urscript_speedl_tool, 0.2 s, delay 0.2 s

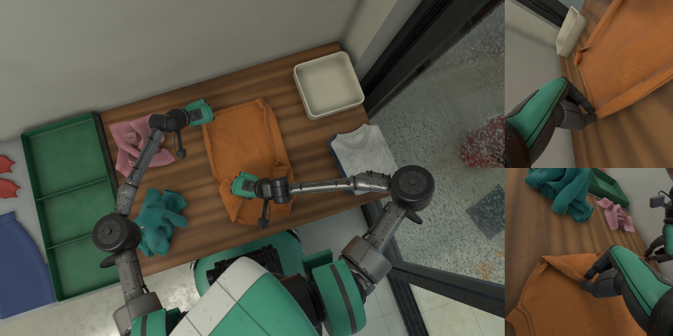R -32 1131 101, -4 100 -6, -95 -2 30, 0, tips 15 36 126, 17 51 125, 6 44 66, -10 41 58, -21 40 53. L -161 1126 363, -6 95 30, -96 3 -29, 0, tips 14 -36 126, 17 -51 125, 6 -45 65, -10 -42 57, -22 -41 52. Base. Camera 1164, 0 99 17, 100 0 0

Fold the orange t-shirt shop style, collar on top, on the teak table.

speedl(in_tool([0.000, -0.002, -0.016, 0.02, 0.01, -0.02]), a=5) # right
rq_move(254) # right
set_thumb([0.000, 0.000, 0.000]) # right
set_index([0.000, 0.000, 0.000]) # right
set_middle([0.000, 0.005, -0.002]) # right
set_ring([-0.005, 0.004, -0.005]) # right
set_little([-0.002, 0.005, -0.004]) # right
speedl(in_tool([-0.002, -0.004, -0.010, 0.03, -0.01, 0.00]), a=5) # left
rq_move(255) # left
set_thumb([0.000, 0.000, 0.000]) # left
set_index([0.000, 0.000, 0.000]) # left
set_middle([0.000, 0.000, 0.000]) # left
set_ring([0.000, 0.000, 0.000]) # left
set_little([0.000, 0.000, 0.000]) # left
set_base([0.000, 0.000, 0.00])
